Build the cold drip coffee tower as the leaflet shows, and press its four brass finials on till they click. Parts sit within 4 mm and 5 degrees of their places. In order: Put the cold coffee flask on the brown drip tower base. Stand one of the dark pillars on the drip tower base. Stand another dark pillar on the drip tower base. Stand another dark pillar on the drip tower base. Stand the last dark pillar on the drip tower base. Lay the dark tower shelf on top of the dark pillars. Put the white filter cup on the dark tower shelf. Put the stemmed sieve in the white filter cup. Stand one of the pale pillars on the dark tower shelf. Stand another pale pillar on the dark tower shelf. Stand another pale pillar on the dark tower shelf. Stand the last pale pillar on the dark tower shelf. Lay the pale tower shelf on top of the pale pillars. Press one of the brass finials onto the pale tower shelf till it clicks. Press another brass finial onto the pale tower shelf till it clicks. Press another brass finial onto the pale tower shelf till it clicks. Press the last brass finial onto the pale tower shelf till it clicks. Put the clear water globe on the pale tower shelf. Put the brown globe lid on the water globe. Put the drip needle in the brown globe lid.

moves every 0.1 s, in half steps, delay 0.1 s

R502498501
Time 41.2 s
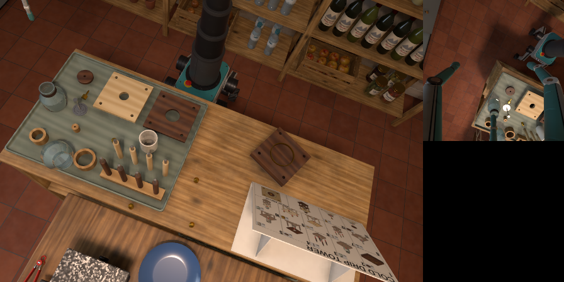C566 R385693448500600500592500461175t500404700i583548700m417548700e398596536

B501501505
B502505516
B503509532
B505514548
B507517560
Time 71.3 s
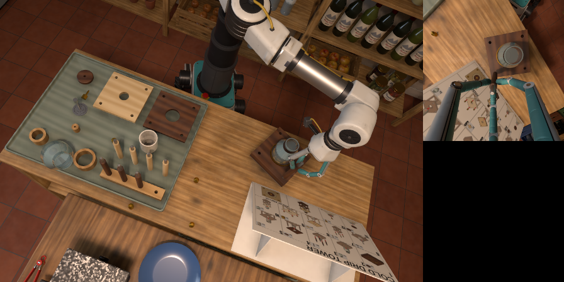C566 R598718326495600498600505508014t500487701i512507699m488506700e540637395

R499514504
hold
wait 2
Rt500500499i500499500m501500500
Rt500499500i500500501m500500501
Ri501501500m499500500
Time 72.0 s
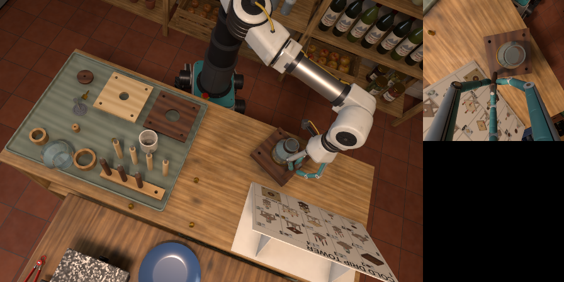C566 R598721326495600498600505508015t500486700i512507700m488507700e540638396

Rt500499500i501501499m499501499
Rt500498500i502501499m498501499
Rt500497500i502502500m497502500
Rt500492499i507504500m493504500
Ri506503500m495503500
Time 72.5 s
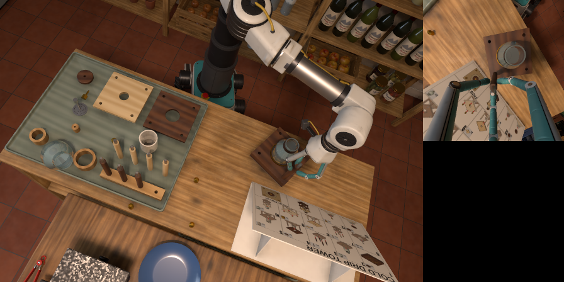C566 R598721326495600498600505508022t500483701i515509699m485509700e540638396

Ri503502500
R499496502
R497496505
R497496505t500501500
hold
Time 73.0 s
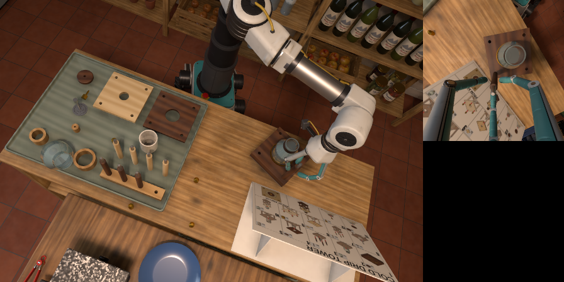C566 R598721326495600498600505508033t500477700i519512699m480511700e540638395

hold
hold
R499478504t500499500i501500500m499501500
R499456504
R501432504
R499424504e488458487
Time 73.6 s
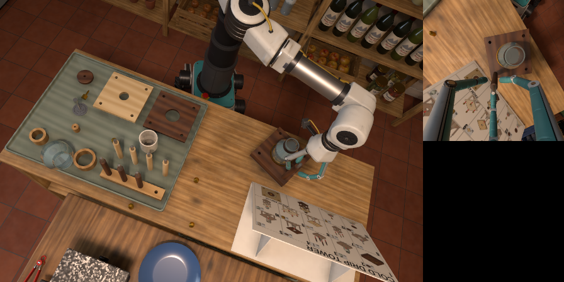C566 R598719326495600498600505508033t500477700i520511699m480512700e538637395

R473432501
R439450497500498500500
R400470493502494499500
R376484490
R361490488502492499500
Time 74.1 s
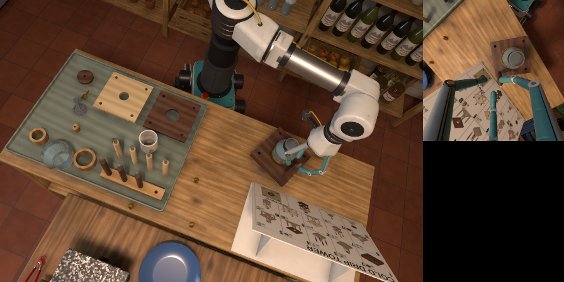C566 R589707325495600498599505510034t500477700i520512699m479512700e521633388

R357492487501492498500e362504483
R357492487501492498500e367500492
R357490487501492498500e373496499
R359492486502492499500
R359492486502492499500
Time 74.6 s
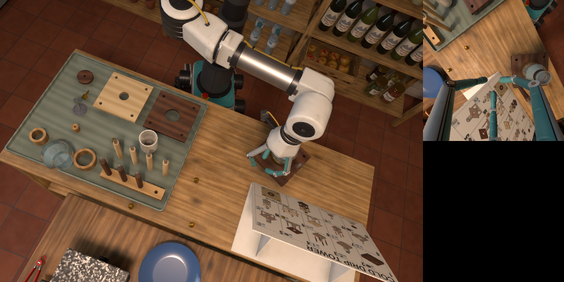C566 R560706322497600498599504515034t500477700i520512699m479512700e493633387

R359492486502494499500
R359492486502494499500
R359492486502494499500
R359492486502492499500e412494525
R359492486502492499500e415490529
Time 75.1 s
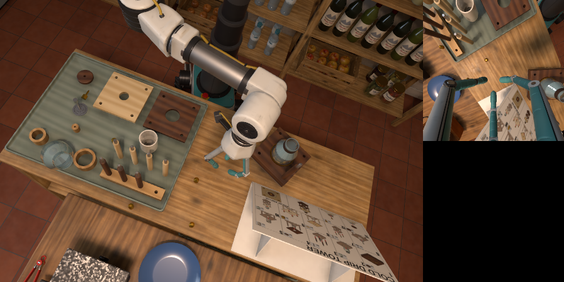C566 R534705319497600499598503519034t500477700i520512699m479512700e476633390

R359492486500492500500e419488529
R359492486499492498500e423490530
R359492486499492498500e430490530
R359492486
R359492486502494499500
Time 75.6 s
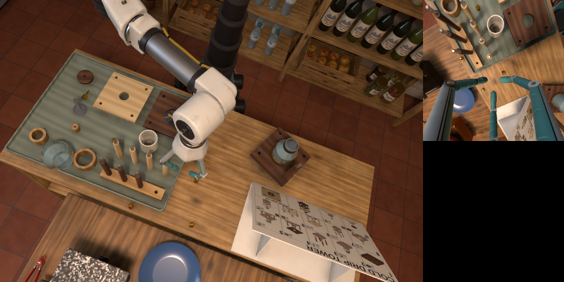C566 R506704316499600499597501525034t500477700i520512699m479512700e459631396

R365492486502494499500
R374494488502492499500
R402508491
R430520495
R464522498
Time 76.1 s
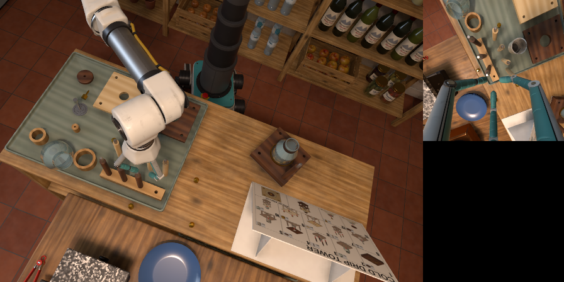C566 R480703313500600500596500529034t500477700i520512699m479512700e450630401

R484512501
hold
hold
hold
hold
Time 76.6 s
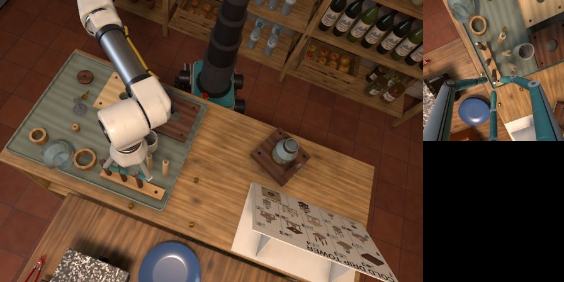C566 R475706313500600500596500530034t500477700i520512699m479512700e449631402

hold
hold
R507498502
hold
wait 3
R505512503
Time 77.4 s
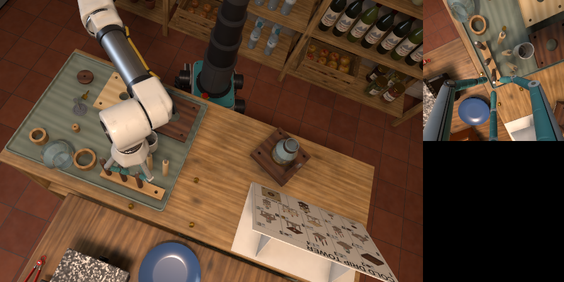C566 R475707313500600500596500530034t500477700i520512699m479512700e450632402

R507530502
R507552502
R504564501e514526498
R502564501e512524499
R501556502
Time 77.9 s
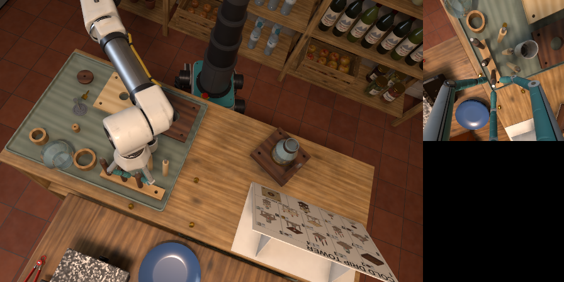C566 R476716313500600500596500529034t500477700i520512699m479512700e451635401

R503538503
hold
hold
hold
hold
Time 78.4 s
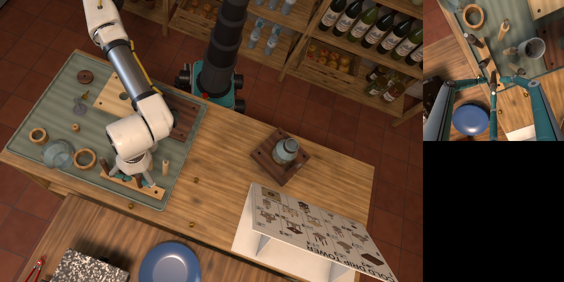C566 R476721313500600500596500530034t500477700i520512699m479512700e452637401

Rt500510500i491495500m509495500
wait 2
Ri498499500
Rt500502500i498499500m502499500
Rt500503499i497498500m503498499
Rm505497499
Rt500503499i496497499m505496498
Rt500504499i495497498m506496498
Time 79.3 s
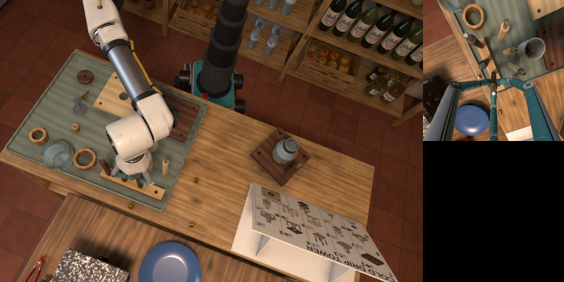C566 R476721313500600500596500530015t500487700i512507700m488507700e452637402

Ri495497497m506496497
hold
hold
hold
R501484504
R501472504
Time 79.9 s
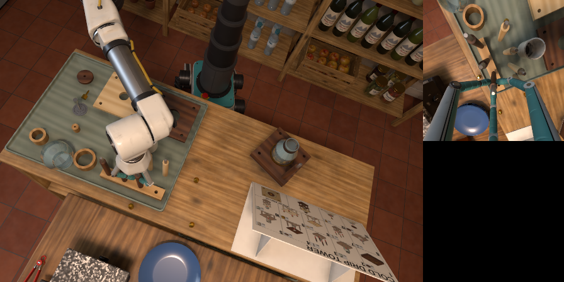C566 R476721313500600500596500529014t500487700i512507699m488506699e452637402

R502462501
R502458501
R504454501
R503452503
R503450503
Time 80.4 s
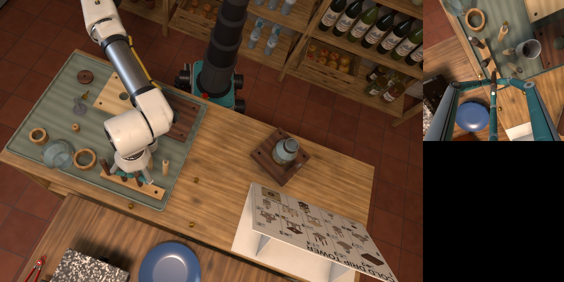C566 R476715312500600500596500530014t500487700i512507699m488506699e451634402

R503450503
R503462503
R503476503
hold
hold
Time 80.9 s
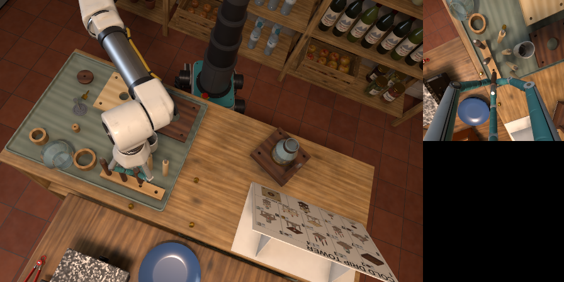C566 R476708312500600500596500530014t500487700i512507699m488506699e450632402

hold
R501476502
R502450501
R502416501
R505390505e497448497
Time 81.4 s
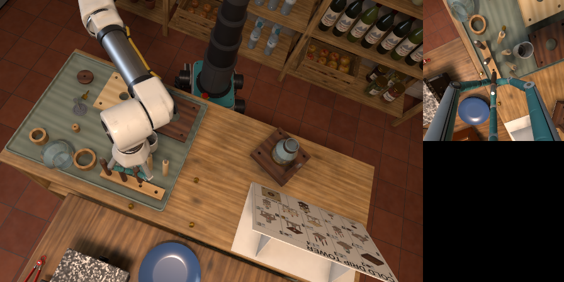C566 R476705312500600500596500530014t500487700i512507699m488506699e450631402

R517374510
R536376517
R572406527
R605446539
R628490547501502502500
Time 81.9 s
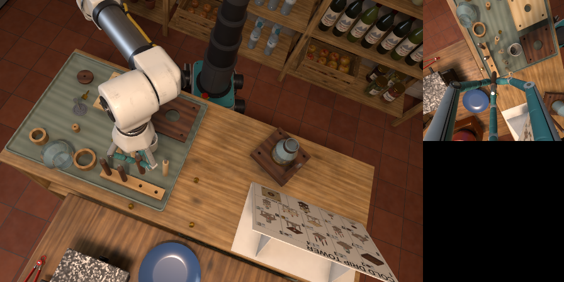C566 R482682315500600500596500529014t500487700i512507699m488506699e450621401

R635516549
R637530550e531518483
R637536550500502500500
R637538550
R637540550500502500500
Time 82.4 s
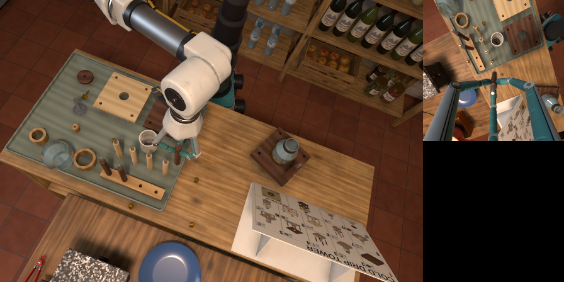C566 R506685323498600499596502528014t500487700i512507699m488506699e454623398

R637540550
R635540549500502500500
R635538549e566522475
R635538551500502500500e570520476
R637538550
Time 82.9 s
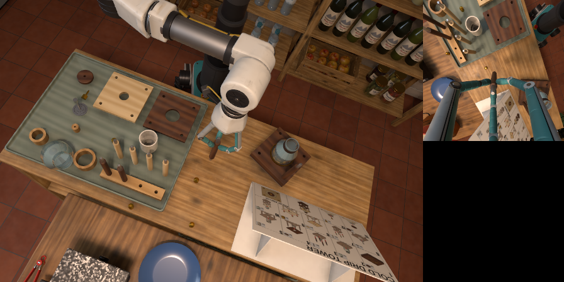C566 R532694332498600499596502527014t500487700i512507699m488506699e466629393

R637538550498502501500
R637538548
R635540551
R630538548500502500500
R621538545
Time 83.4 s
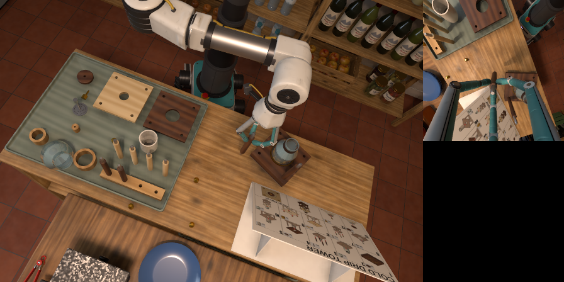C566 R562703342497600499596503526014t500487700i512507699m488506699e486635388

R595540535
R566544527498500501500e552522500
R535534515e529512500
hold
hold
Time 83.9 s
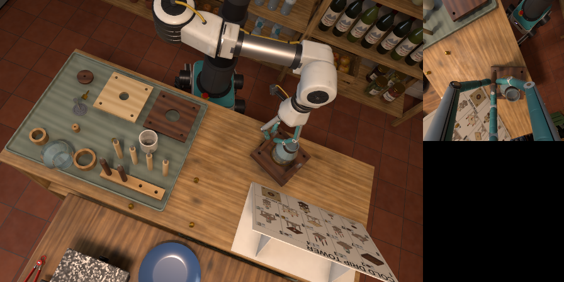C566 R577711347497600499597503525014t500487700i512507699m488506699e497638388

hold
hold
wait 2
R501502504
R499506504
R499510504
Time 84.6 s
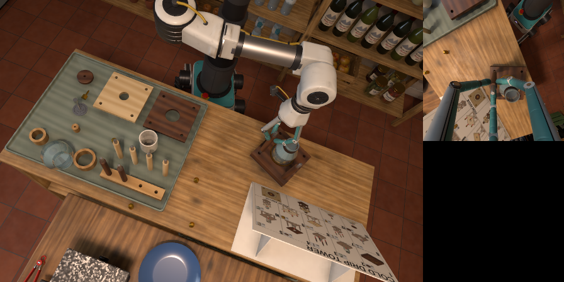C566 R578712347497600499597503526014t500487700i512507699m488506699e496638388

R501510502
R501510502
R502510501
R503514503
R503520503
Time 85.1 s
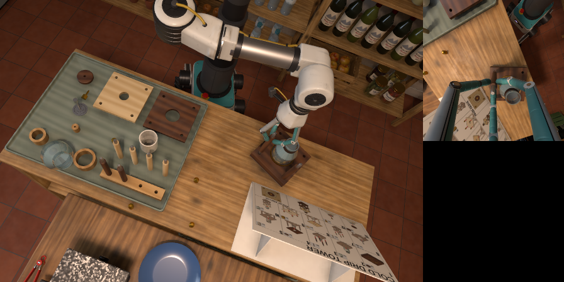C566 R577714347497600499597503525014t500487700i512507699m488506699e496640388

R501526504
R501530502
R501526502
R502522501
hold
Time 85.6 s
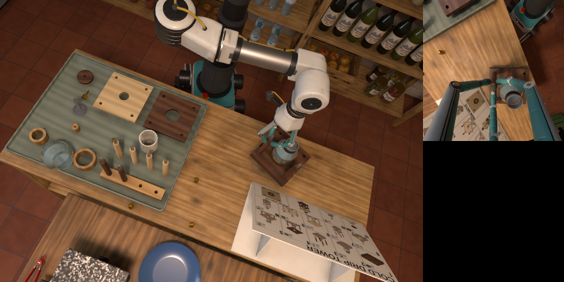C566 R577720347497600499597503525014t500487700i512507699m488506699e497643389

R503506503
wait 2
R501498502t500501500i500500501m500500501
Rt500501500i500500501m500500501
Rt500499500i501500500m499500500
Rt500498500i501501499m499500499
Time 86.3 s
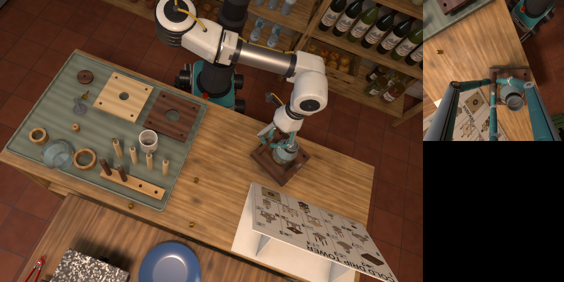C566 R577721347497600499597503526016t500486700i513507700m487507700e497643389

Rt500497500i502501499m498501499
Rt500497500i502502500
Rt500493500i506503500m495503500
Ri505503500m495503500
hold
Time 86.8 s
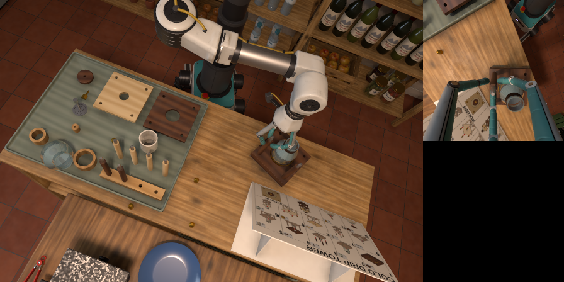C566 R577721347497600499597503526027t500479700i517510699m483509699e497643389

R502494501m498502500
R503474503i501501500
R503452503m499501500
R505428505
R501418502
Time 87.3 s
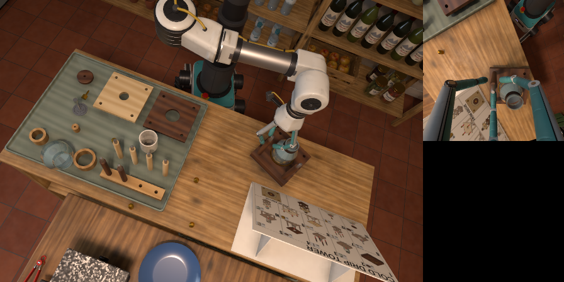C566 R577717347497600498597503525033t500477700i520512699m480512699e496641388

R480420495
R451432487502498499500
R410454478502494499500e424474503
R381474469502492499500e405478508
R362488467500492500500
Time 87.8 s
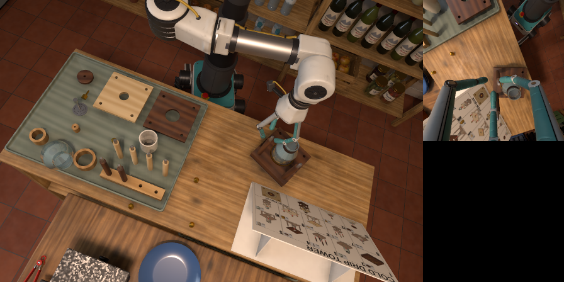C566 R569704345498600499596503527034t500477700i520512699m480512699e486634388

R355494464500492500500
R354496463500492500500
R354496463502492499500
R354498463502492499500
R354496463502492499500
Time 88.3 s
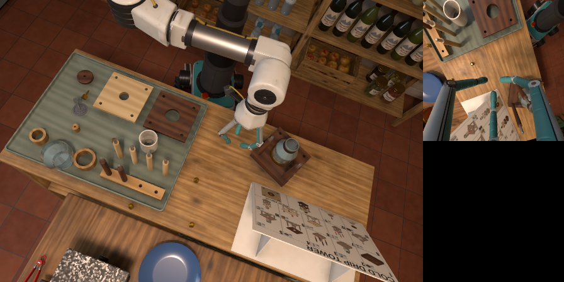C566 R543703338498600499595502532034t500477700i520512699m480512699e469633392

R354498463500492500500e417488538
R354496463500492500500
R354496463500492500500
R354496463500492500500
R354496461500492500500
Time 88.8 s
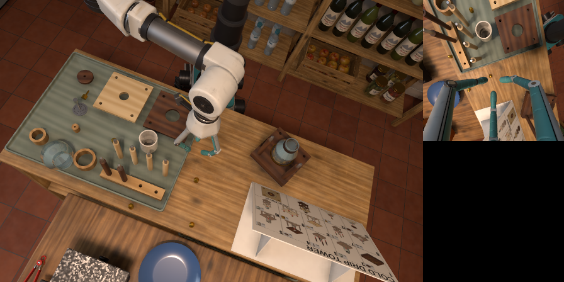C566 R510703330499600500593501538034t500477700i520512699m480512699e450631401

R354496461500492500500
R352496461500492500500e462490526
R352496463500492500500e467484522
R357496464500492500500
R368498467500492500500
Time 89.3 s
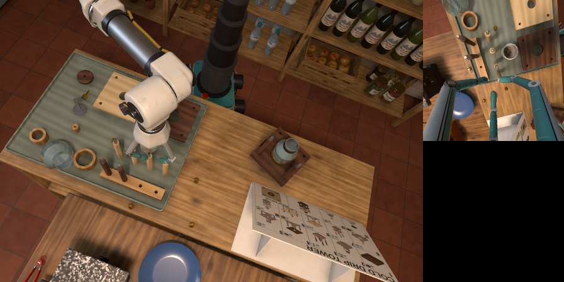C566 R484703323500600500591500542034t500477700i520512699m480512699e444630406

R395510474
R424522482
R458522491499498502500
hold
hold
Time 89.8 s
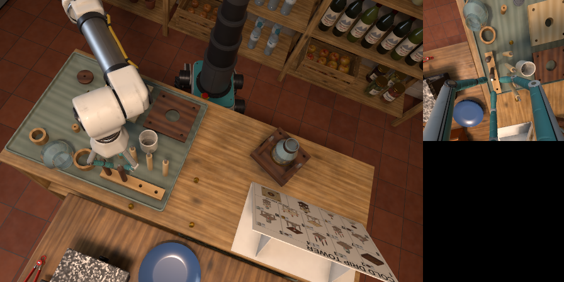C566 R463706317501600501589499546034t500477700i520512699m480512699e442630407

hold
R503498503
hold
R505506503
R505522503
R507542502
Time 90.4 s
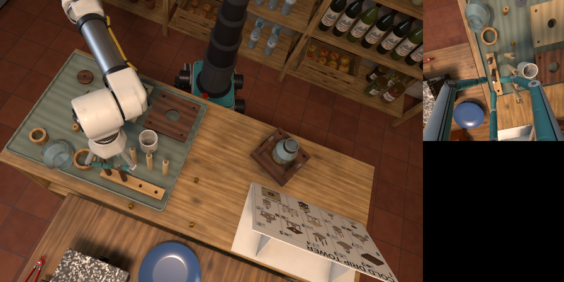C566 R462707317500600500589500546034t500477700i520512699m480512699e442630407

R505560503
R503568503
R503564503
R503550503
hold
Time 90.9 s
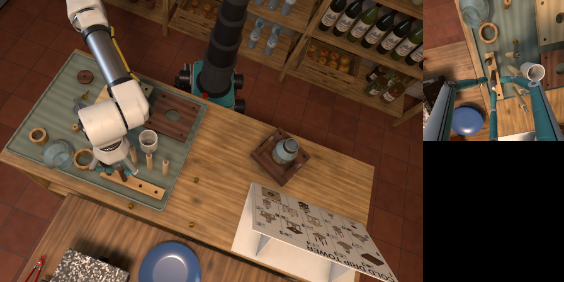C566 R463719317500600501589500546034t500477700i520512699m480512699e444636407

hold
hold
hold
Rt500510499i491495500m509495500
hold
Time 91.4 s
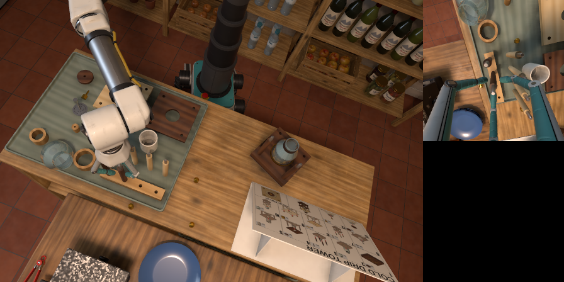C566 R463722317500600500589500546029t500480700i518511699m482511699e444637407

Rt500507500
hold
Ri498499500m502499500
Rt500502500i497498500m503498500
Ri496497500m504497500
Rt500503499i495497499m505497499
Rm506497498
Rt500504498i495497498m506497497
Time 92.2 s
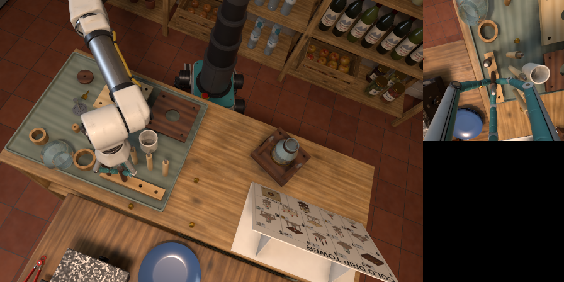C566 R463721317500600500589500546014t500486700i512506700m488506700e444637407

hold
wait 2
R503486503
R503474503
R501462502
R501458502
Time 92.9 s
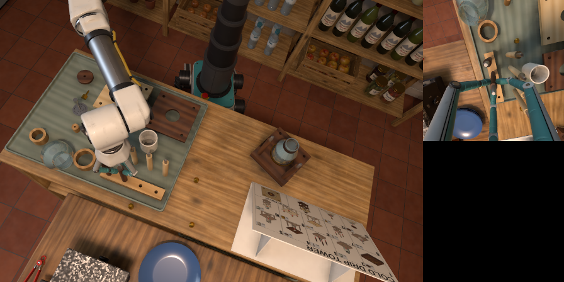C566 R463720317500600500589500546014t500487699i512506700m488506700e443636407

R501456502e498480499
R502452501e498476499
R503448503
R503450503
R501462504
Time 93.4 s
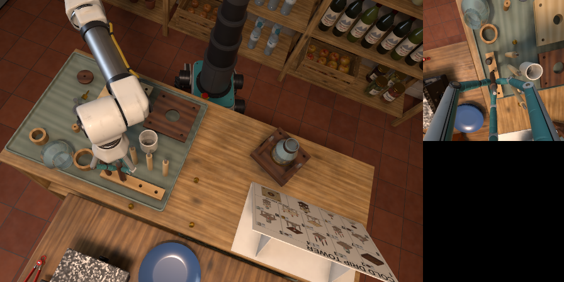C566 R463712317500600500589500546014t500487699i512506700m488506700e442632407

hold
hold
hold
hold
R502474501
R502450501
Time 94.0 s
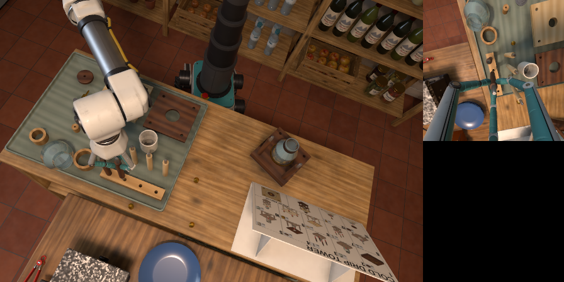C566 R463708317500600500589500546014t500487699i512506700m488506700e442630407

R502414501
R505388505
R519372507
R538370510e508448491
R571390515502504499500e517456487
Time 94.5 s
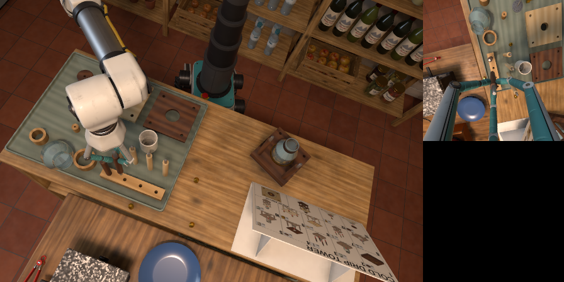C566 R463693317500600500589500546014t500487699i512506700m488506700e441625407

R604418522502508499500e522466483
R629452528502510499500e529480477
R642476530502512499500e536494473
R646490531502512499500e543502469
R648496531502512499500e548508470
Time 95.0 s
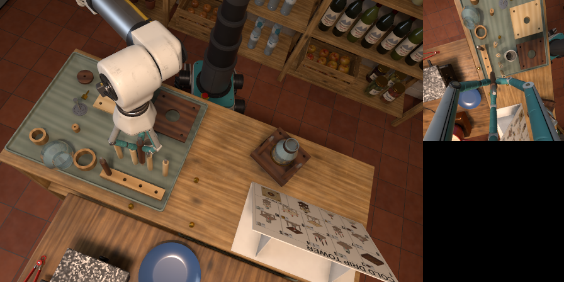C566 R485677321500600500591500541014t500487699i512506700m488506700e447618403

R649500532502510499500e551508469
R649502532502510499500e557508467
R649502532502510499500e563502465
R649500532501510498500
R648500531501510498500
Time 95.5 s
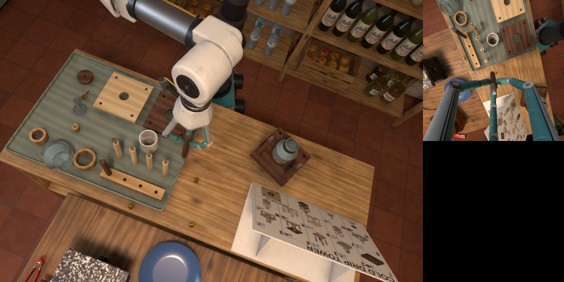C566 R511678326500600501594499535014t500487699i512506700m488506700e456619397

R648500531501510498500
R648500531501512498500
R648500531500512500500
R646500531500512500500e592500474
R647502533500510500500e597498476
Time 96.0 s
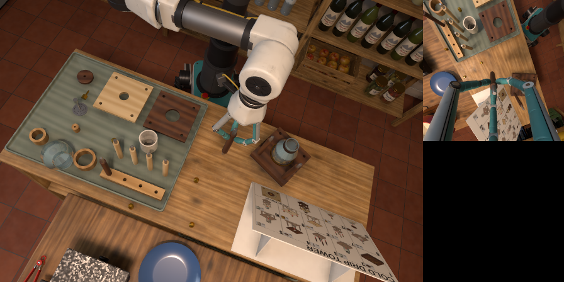C566 R541678331501600502596498528014t500487699i512506700m488506700e472620390

R647502533499510498500e600498480
R649502532499510498500e609498481
R648500531499510498500e616498485
R648500531499510498500e622498490
R648498531499510498500e624494498
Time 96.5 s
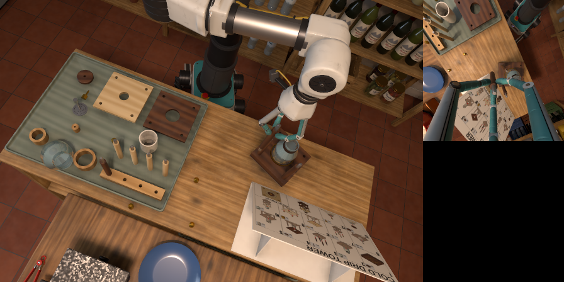C566 R570679337501600503598498521014t500487699i512506700m488506700e493619386

R647500533499512498500
R647502533499512498500
R646504531500512500500
R642518530502510499500
R633536529500510500500
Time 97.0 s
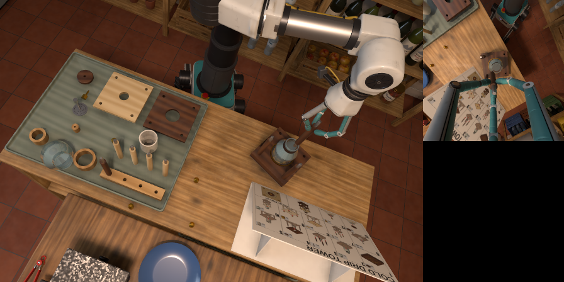C566 R602680343502600503599498512014t500487699i512506700m488506700e524618388

R609572525499508498500
R578602519e582546531
R547622512e550558523
R523624506e532562518
R508612506e518560512
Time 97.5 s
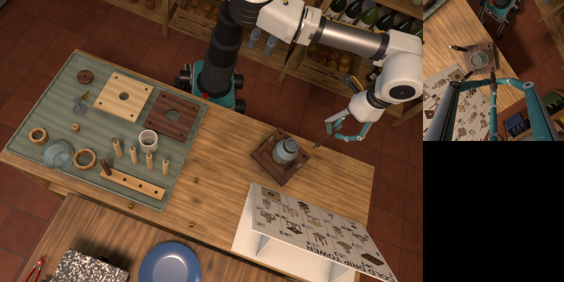C566 R620697346502600504600497508014t500487699i512506700m489506700e540627394

R501588504e511548509
R499556504e508530506
Re505514505
R499508502
hold
